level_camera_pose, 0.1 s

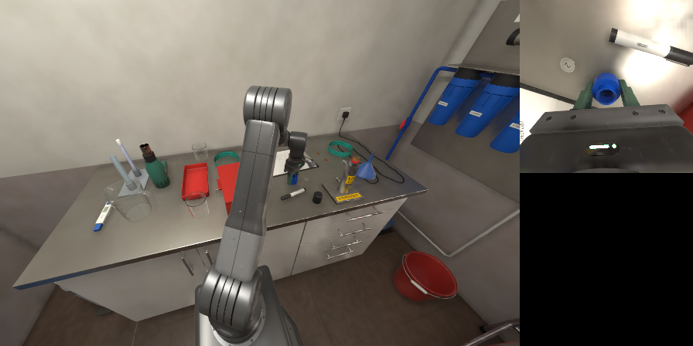R 167 596 662, 0 100 -1, -68 0 -74, 47. Base. Camera 610, 0 64 77, 100 0 0
R542649415500600499432500426047 B500500500

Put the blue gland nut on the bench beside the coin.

R542650415500600499432500426066
